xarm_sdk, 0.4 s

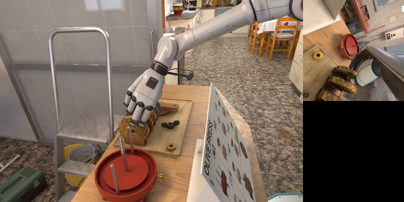R 812 219 130, 47 0 -88, -9 100 -5, 24, tips 22 44 176, 34 89 178, 9 89 178, -14 57 94, -30 55 85. Base. Camera 481 781 555, 39 -79 -47, -91 -40 -7
arm.set_servo_cartesian([812.0, 219.0, 130.3, -177.0, 27.7, -173.6])
arm.set_gripper_position(148)
arm.move_thumb(21.8, 44.0, 176.3)
arm.move_index(34.1, 89.0, 177.9)
arm.move_middle(9.3, 89.0, 177.7)
arm.move_ring(-14.2, 57.2, 93.7)
arm.move_little(-30.4, 55.4, 84.8)
base.move(0.0, 0.0, 0.0)

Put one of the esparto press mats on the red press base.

arm.set_servo_cartesian([813.1, 219.8, 128.5, -177.0, 27.7, -173.6])
arm.set_gripper_position(75)
arm.move_thumb(20.9, 46.7, 176.4)
arm.move_index(34.1, 80.2, 178.0)
arm.move_middle(9.3, 80.3, 177.8)
arm.move_ring(-14.3, 57.7, 94.2)
arm.move_little(-29.5, 55.4, 84.9)
base.move(0.0, 0.1, 0.0)
